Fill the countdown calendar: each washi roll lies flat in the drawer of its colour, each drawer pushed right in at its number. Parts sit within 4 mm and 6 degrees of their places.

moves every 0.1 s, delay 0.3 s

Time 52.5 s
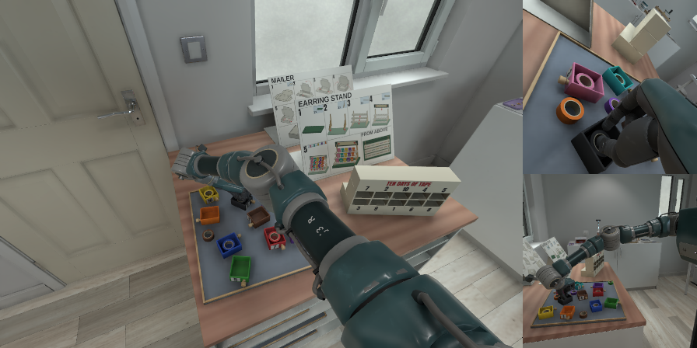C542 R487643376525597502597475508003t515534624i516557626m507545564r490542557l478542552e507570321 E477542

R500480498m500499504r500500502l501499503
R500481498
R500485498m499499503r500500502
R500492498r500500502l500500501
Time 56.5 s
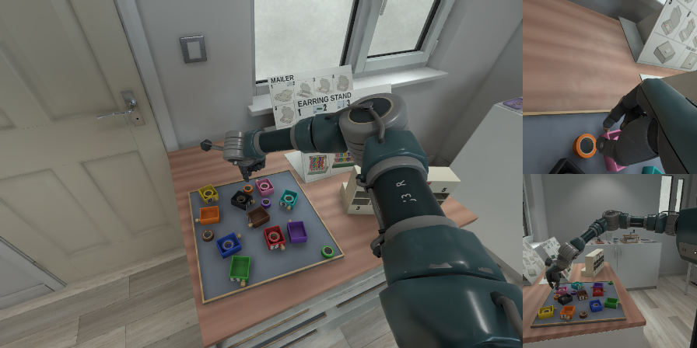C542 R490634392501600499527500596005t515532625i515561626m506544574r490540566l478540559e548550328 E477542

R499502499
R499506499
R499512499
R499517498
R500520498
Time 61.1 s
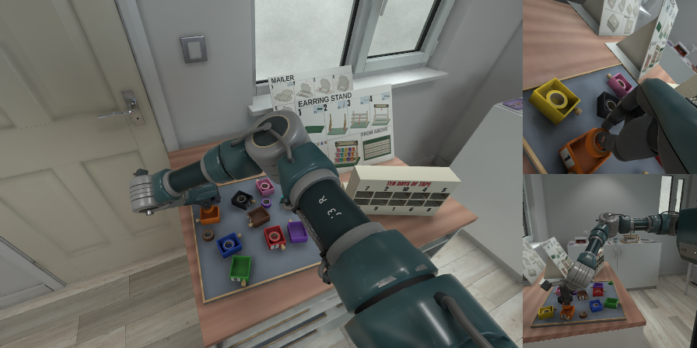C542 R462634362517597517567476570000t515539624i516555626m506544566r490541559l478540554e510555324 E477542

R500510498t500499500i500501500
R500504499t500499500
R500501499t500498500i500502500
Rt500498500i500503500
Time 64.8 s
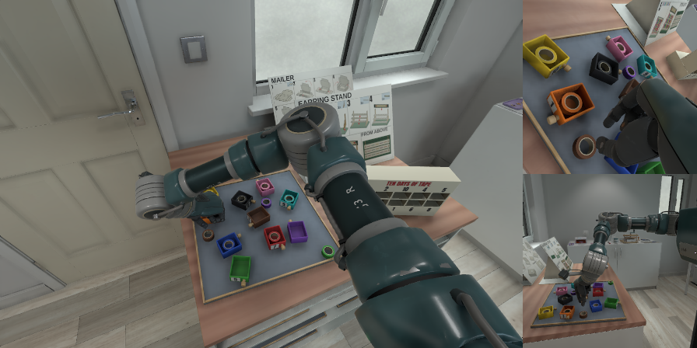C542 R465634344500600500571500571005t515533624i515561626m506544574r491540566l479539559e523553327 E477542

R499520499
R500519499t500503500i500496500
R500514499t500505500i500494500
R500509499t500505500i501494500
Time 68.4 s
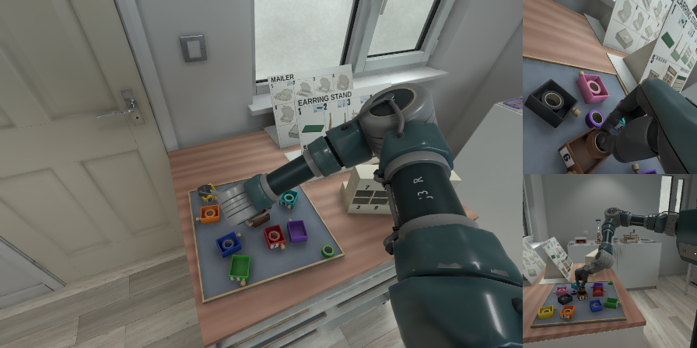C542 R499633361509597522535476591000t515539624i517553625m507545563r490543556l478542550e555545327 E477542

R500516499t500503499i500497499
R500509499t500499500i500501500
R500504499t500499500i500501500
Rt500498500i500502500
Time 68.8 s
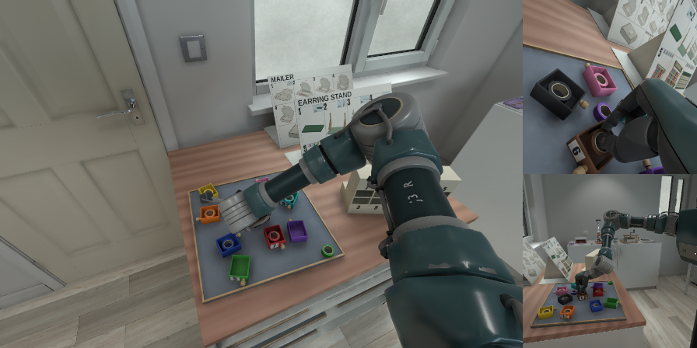C542 R499640361509597522535476591000t515539624i516554625m507545563r490543556l478542550e553549327 E477542

Rt500498500i500502500
Ri500502500
hold
Ri499502500
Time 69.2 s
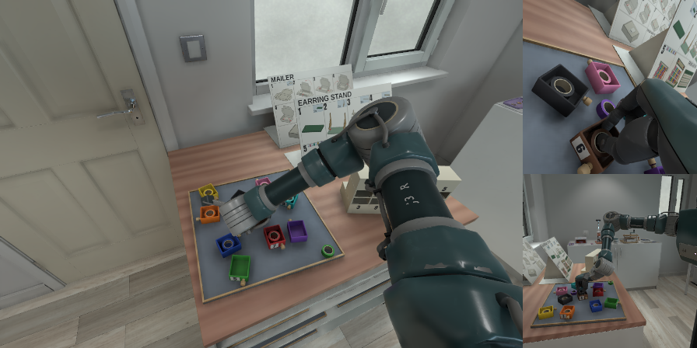C542 R500642361509597522535476591000t515536624i516556625m507545563r490543556l478542550e553551328 E477542

R499496499t500499500i499502500
R499492499i500503500m500500501
R500485498m500500502r500499502l500499501
R500480498t501499500i500502500m500498504r500498504l500498504
R500481499t500499500m500499503r500499503l501497504
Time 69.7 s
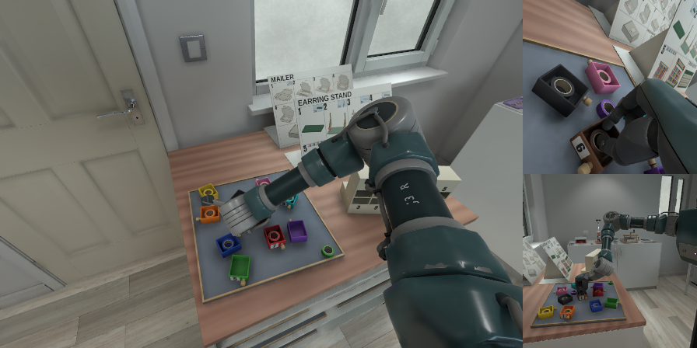C542 R499642361509597522535476591002t515535624i516558625m507545563r490543556l478542550e553551328 E477542

R499485499t500499500m500498505r500499506l501499505
R499492499t500499500m500498504l501500503
Rm500500506r500499504l500500502
Rr500500502l500500502
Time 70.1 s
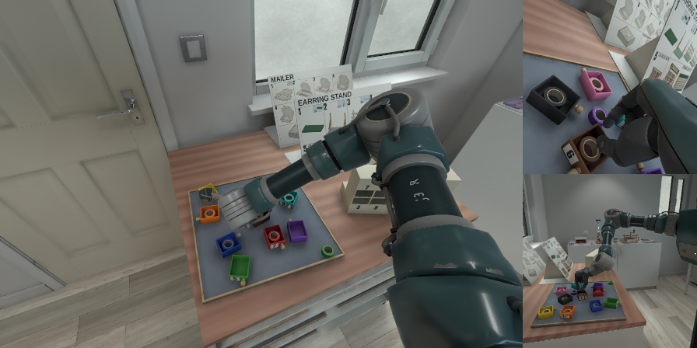C542 R500635361509597522535476591003t515534624i516560625m507544566r490541559l478540554e555547327 E477542

Rm500501503r500500502
R500499499l501500502
R502499503499501501500
R504499509497502502500
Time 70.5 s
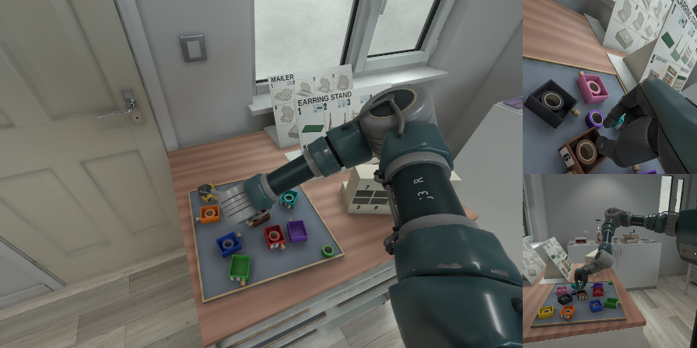C542 R499633361509597522535476591004t515533624i516561625m507543573r490540564l478539557e555546327 E477542

R508499517493505503500
R511499523490507504500
R512498527490508505500
R512498526490507506500
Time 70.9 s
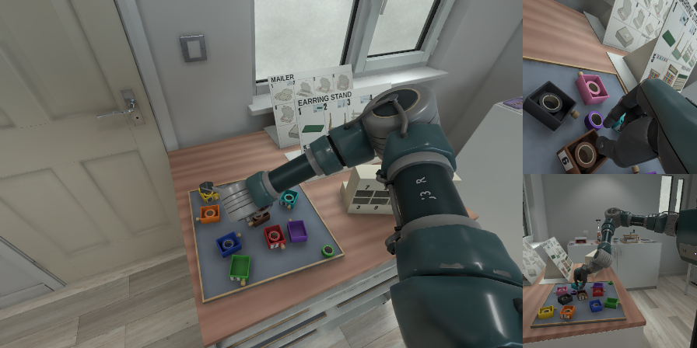C542 R500633363508598520537479591004t515533624i516561625m507543574r490540566l479539559e557545326 E477542

R509499519492505505500
R507499512495504503500
R502499505
hold
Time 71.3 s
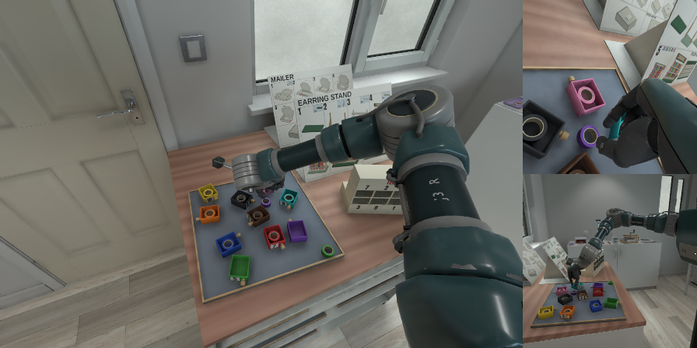C542 R505633373503600504547495588004t515533624i516561625m507543574r490540566l479539559e562545325 E477542

hold
hold
R500502499
R500506499
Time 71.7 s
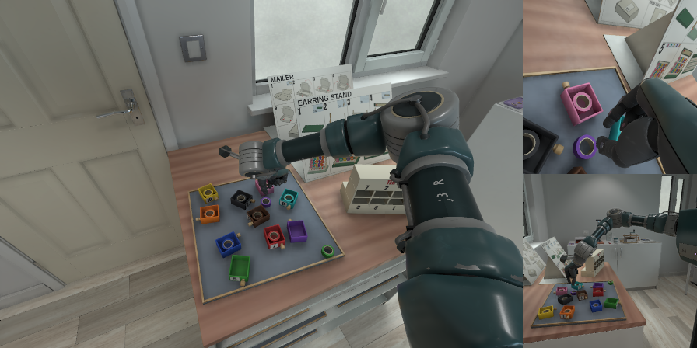C542 R506633376500600500550500587004t515533624i516561625m507543574r490540566l479539559e563546325 E477542

R500513499e496505502
R499517499e493506503
R499519498e493510503
R500519498t500502500i500498500e497517502
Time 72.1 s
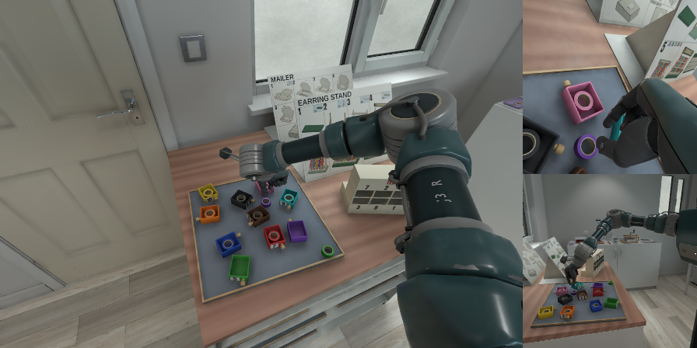C542 R507635376500600500550500587004t515533624i516561625m507543574r490540566l479539559e562547325 E477542

R501514499t500504500i500496500
R500509499i500496500
Rt500504500i500495500
Rt500504500i501495500
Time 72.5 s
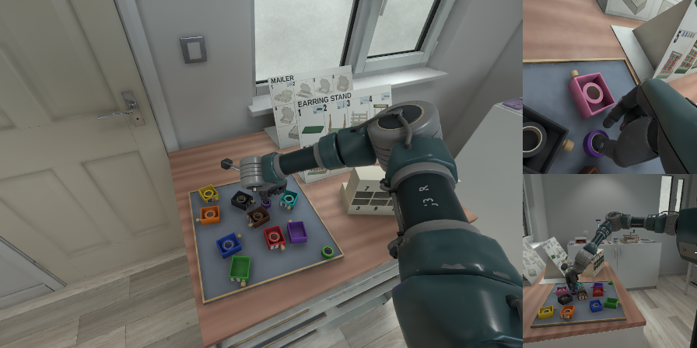C542 R507644376500600500550500587003t515534624i516560625m507543574r490540566l479539559e560552326 E477542

Ri501495500
Rt500501499i500497499
Rt501506498i501493497m500500499r500500499l500500499
Rt501510496i502490495m500500497r500500497l500500497
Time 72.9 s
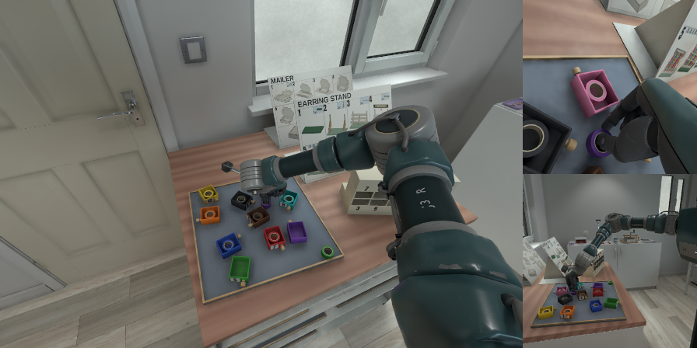C542 R507646376500600500550500587000t515538624i516555626m507543574r490540566l479539559e560554326 E477542

Rt501511496i502490496l501500497
Rt501511496m500500497r500500497
Rm500500497r500500497l501501498
R500495499t501510497m500500497l500500498
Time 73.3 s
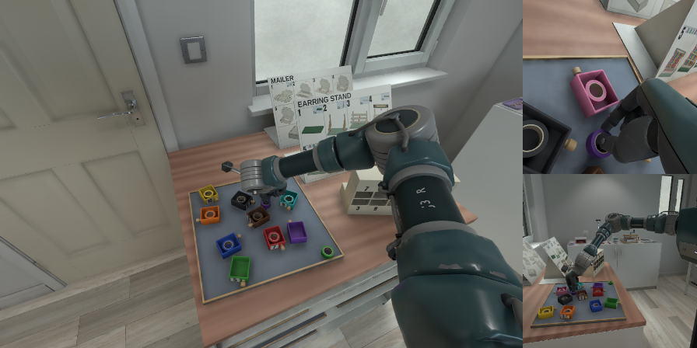C542 R507646376500600500550500587000t515538624i517553625m507543572r490540564l478539557e560554326 E477542

R500489499i501489496m500500497r500500497l500500498
R500480499m500500497l500500498
R501474497m500500497r500501497l500501498
R507476487502501498500
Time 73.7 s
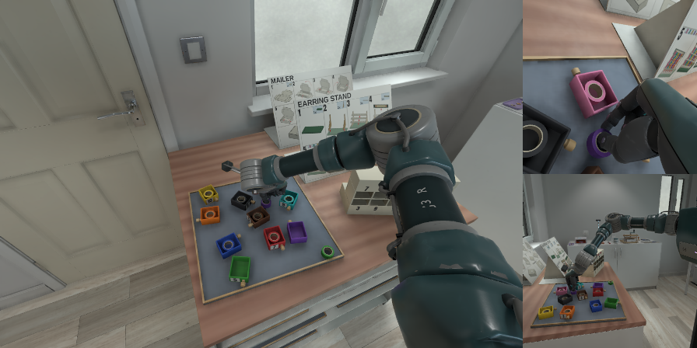C542 R507645376500600500550500587000t515539624i517554625m507543568r490540561l479540555e560553326 E477542

R515483475504502497500t502510497m500501498r500501498l500501498
R524491464507502496500
R529497457508502495500e529506489
R531500454509503494500i502490496m500501499r500501499l500501500e527512489
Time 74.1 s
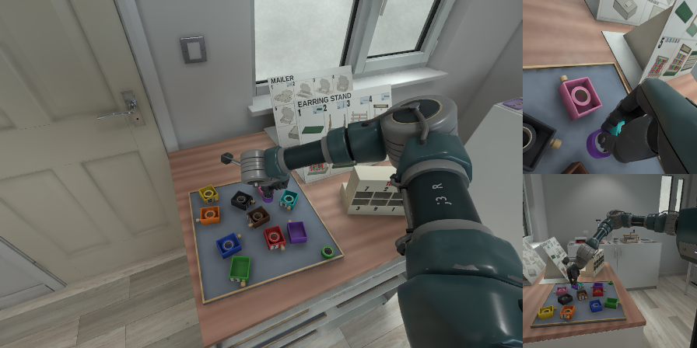C542 R509636373502600502551498586000t515539624i516554625m507543565r490541558l478541552e564549325 E477542

R530501455508504494500
R526500461507503495500
R520500470505502496500
R511500483503501497500
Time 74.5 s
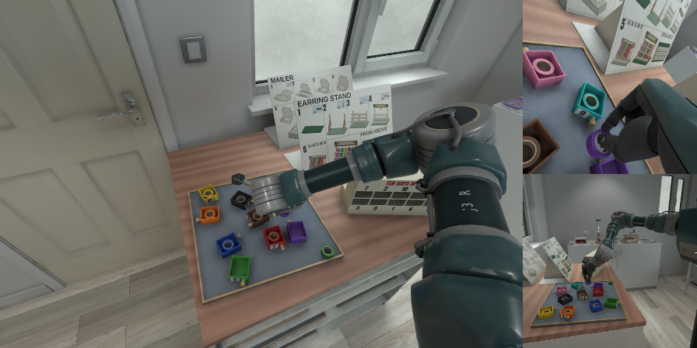C542 R521633357509599514553484583000t515539624i516553625m507545563r490542556l478542551e575549321 E477542

hold
hold
hold
R500505498
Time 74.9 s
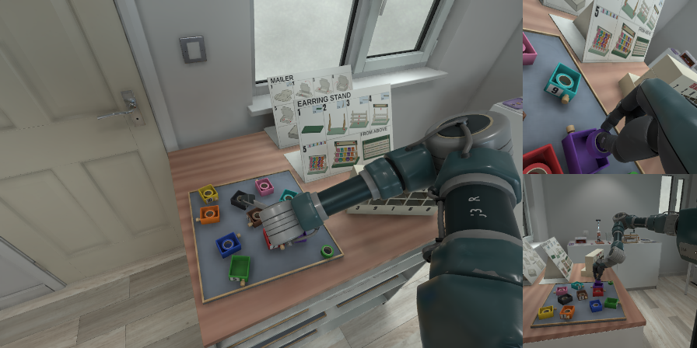C542 R529633347514597520554476580000t515539624i517554625m507545563r490542556l478542551e580552318 E477542

R500510498
R500517499
R499520499t501508497i501492497r500501500
R499517499t500503499i500497499
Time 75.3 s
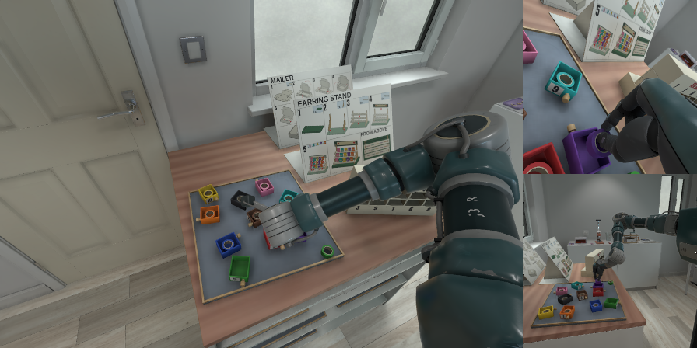C542 R529635347514597520554476581000t515539624i517554625m507545563r490542556l478542551e580552318 E477542

R500510499t500499500i500501500r500499500
R500504499t500499500i500501500r500499500
Rt500498500i500502500
Rt500498500i500502500
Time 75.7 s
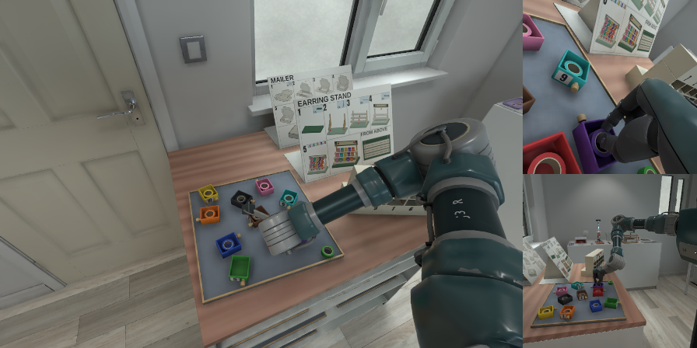C542 R529642347514597520554476581000t515538624i516554625m507545563r490543556l478542551e577556320 E477542

Rt500498500
Rt500499500
Rt501499500i500502500
R499496499t500498500i499503500m500500503r500498502l500500502
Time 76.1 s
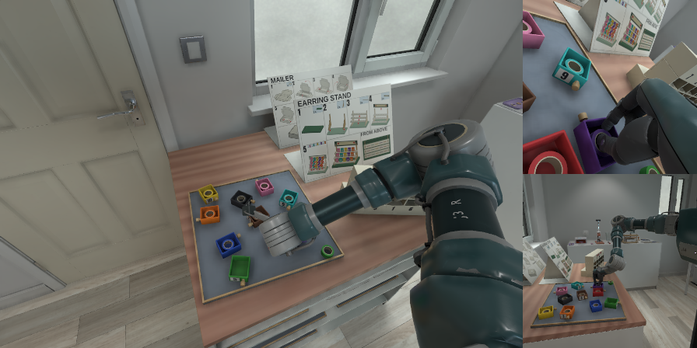C542 R529643347514597520554476581000t515536624i517556625m507545563r490542556l478542551e577556320 E477542

R499492499i499503500m500499506r500499506l501498505
R500485499
R500480498i500501500m500499504
R500481498i500501500m500499504r500500502l500499502
R499486499t500499500r500500502l500499502
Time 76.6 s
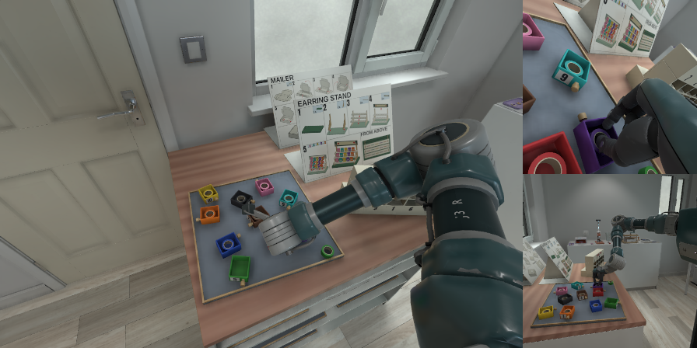C542 R529641347514597520554476581004t515534624i516560625m507545566r490540559l478541553e577556320 E477542

R499492499m499500502r500500502l500499502
Rm499500502r500500502l500500502
Rr500500502
Rm500500502
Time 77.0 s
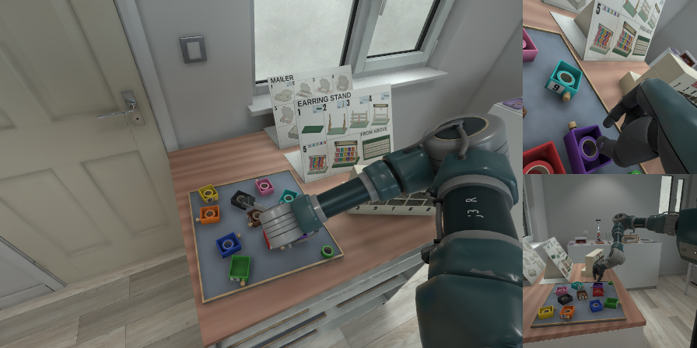C542 R529634347514597520554476581004t515533624i516561625m507543572r490540563l478539557e580552318 E477542

R502500498499501501500
R511499491497503502500
R523498483494506504500
R534499476491509507500
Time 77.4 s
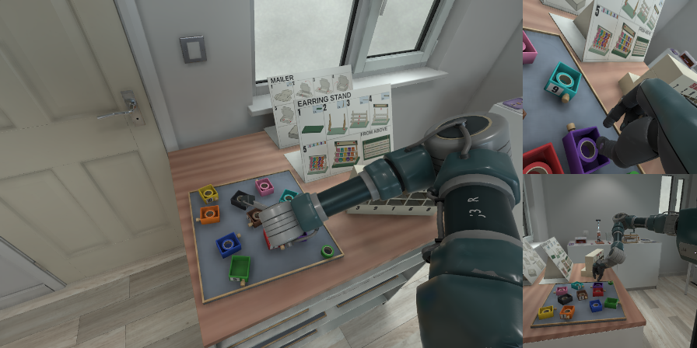C542 R529634347514597520554476581005t515533624i516561625m506543574r490540566l478539559e580552318 E477542

R540499472490511509500
R537499473491510508500
R529499478493507507500e539510458
R516499488496504504500e523508474
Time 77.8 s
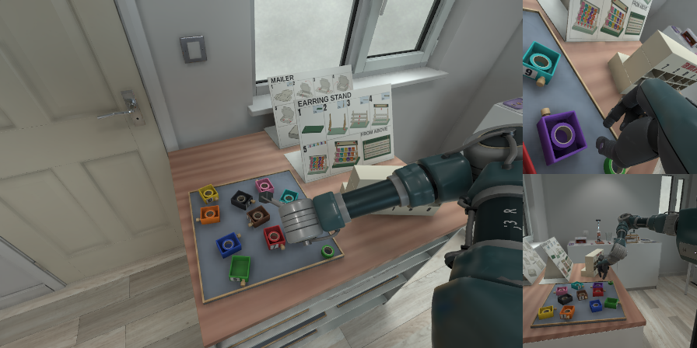C542 R540634339508599509564488576005t515533624i516561625m506543574r490540566l478539559e591552311 E477542

Re509504489
R499500499
hold
hold
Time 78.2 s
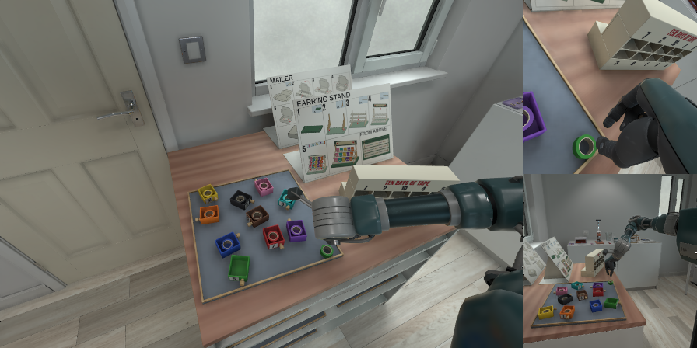C542 R549633332500600500571500571005t515533624i516561625m506543574r490540566l478539559e606555295 E477542

R500502499
R500506499
R499512499
R499517499
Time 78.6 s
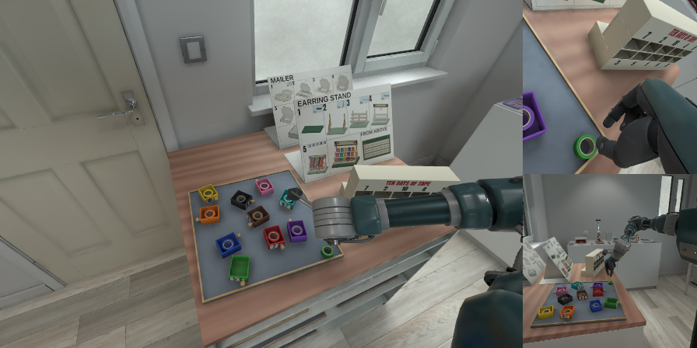C542 R549633332500600500571500571005t515533624i516561625m506543574r490540566l478539559e606555295 E477542

R500520499
R500519499t500502500i500497500e496508503
R500514499t500504500i500495500e497508502
R499508498i500495500e498505501
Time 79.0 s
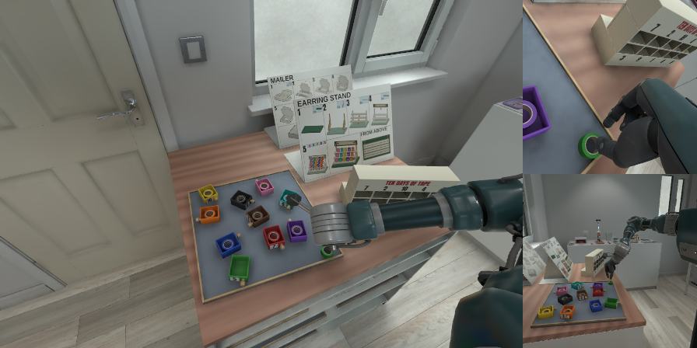C542 R549639332500600500571500571005t515533624i516561625m506543574r490540566l478539559e605556297 E477542

R499503499500500500500t500504500i500495500e500501500
Rt500504500i501495500e501500499
Ri501495499
Rt501502499m500500499
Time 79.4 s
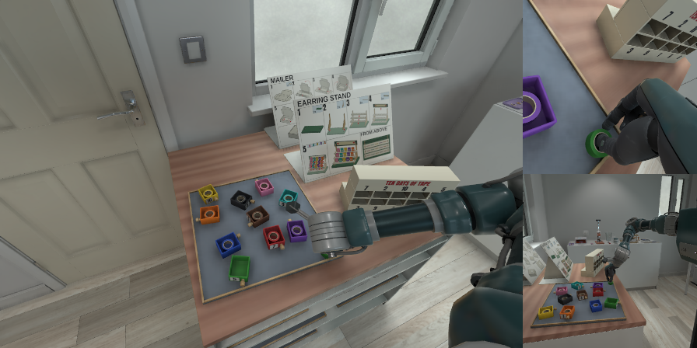C542 R549645332500600500571500571000t515536624i516556626m506543574r490540566l478539559e603559298 E477542

Rt501507497i501492496m500500497r500500498l501500498
Rt501511496i502489496r500500497
Rm500500497l501501497
Rm500500497r500500497
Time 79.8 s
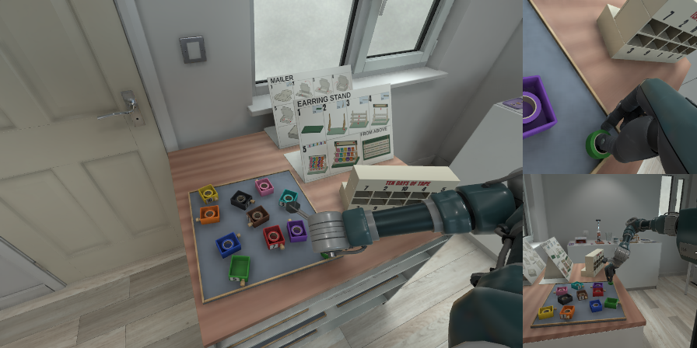C542 R549645332500600499571500571000t515537624i517554626m506543574r490540566l478539559e603559299 E477542

Ri501490496m500500497r500500497l500500498
R499495498m500500497l500500498
R499489498m500500497r500500497l500500498
R499479499
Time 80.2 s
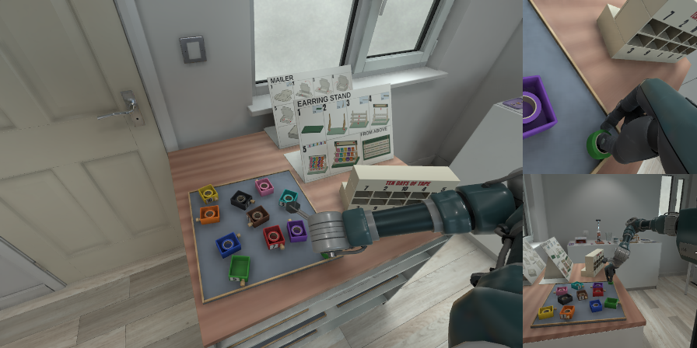C542 R549645332500600499571500571000t515538624i517553626m506543570r490540562l479540556e603559299 E477542

R497473499m500500497r499501497l500501498
R484477495501500498500
R468484492503500497500
R454493490504499496500m500501498r500501499l500501498
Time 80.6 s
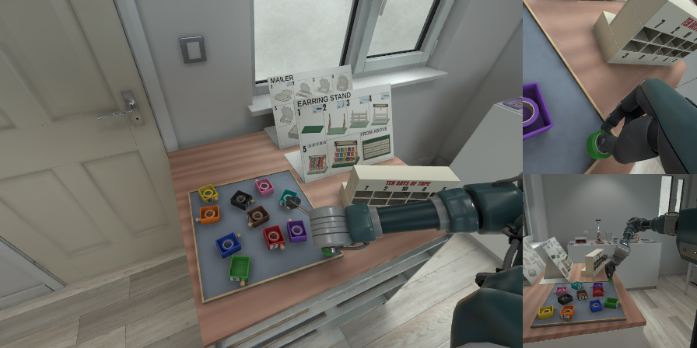C542 R549639332500600500571500571000t515538624i516553625m506543566r491540559l479540554e605558297 E477542

R447498488504499496500
R444500486504499496500e433504547
R443500486504500496500t502510496r500501499e425497543
R444499486504500495500e417489536
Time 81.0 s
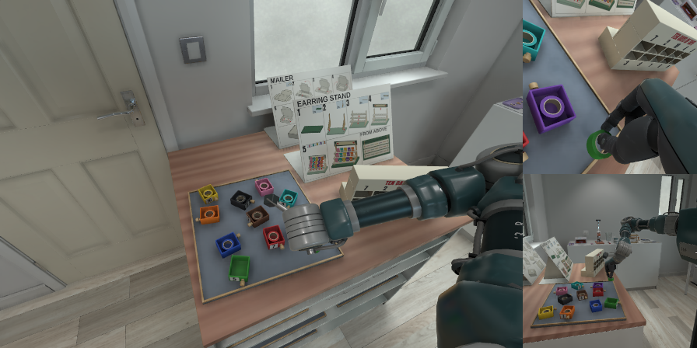C542 R535633329504600504570494571000t515538624i516553625m506544564r490542557l478542551e595557307 E477542

R444499486504499495500
R444499486505499495500
R446501487504499496500
R454500489503499497500
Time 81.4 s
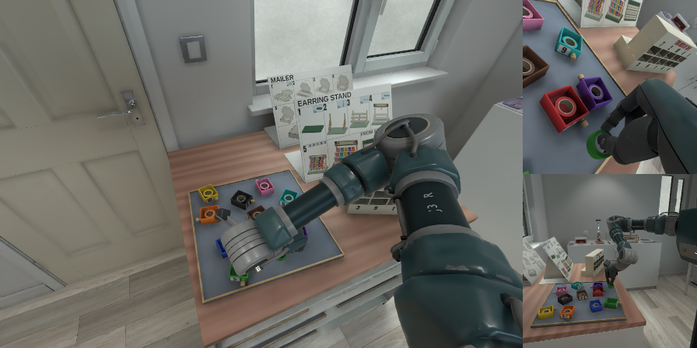C542 R513633324511599510569485571000t515538623i516553625m506545563r490542556l478542551e564557325 E477542

R465500491503500498500
R481499494502500499500
R493499498
Re469449492
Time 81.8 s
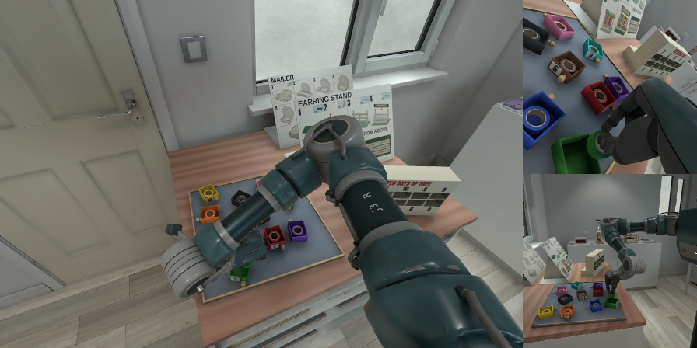C542 R493633319516597516567477571000t515538623i516553625m506545563r490543556l478542551e535559329 E477542

hold
Re469450492
R499500498
hold
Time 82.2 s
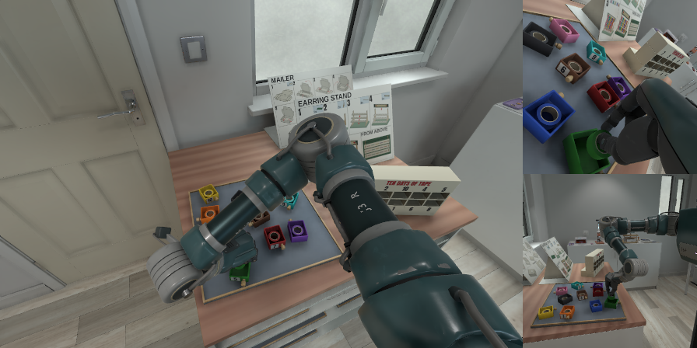C542 R489633319517597517567476570000t515538623i516553625m506545563r490543556l478542551e528558328 E477542

R500501499e496494501
R500504499e494493499
R499509499e493496499
R500516499500501500500e489498498
R500520499t501508498i501493497e488499498
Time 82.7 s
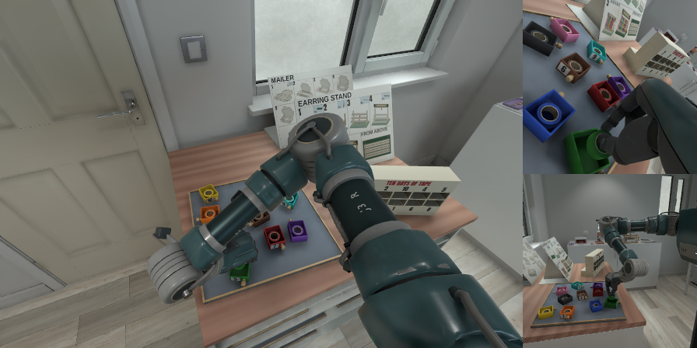C542 R489634319517597517567476570000t515538623i516553625m506545563r490543556l478542551e527557328 E477542

R500516499t500503499i500498499e488498498
R500510499t500499500i500501500e491498498
R500504499t500499500i500501500
Rt500498500i500501500
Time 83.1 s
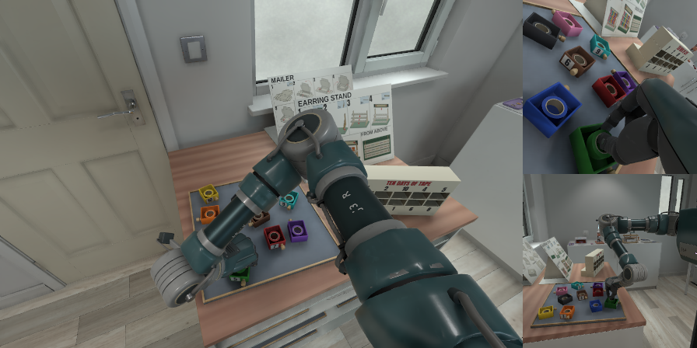C542 R490639319517597517568476570000t515538623i516553625m506545563r490543556l478542551e523556328 E477542

Ri500501500
R499500498i500501500
hold
R499499499t500498500i499505500m500499503r500498502l500499501
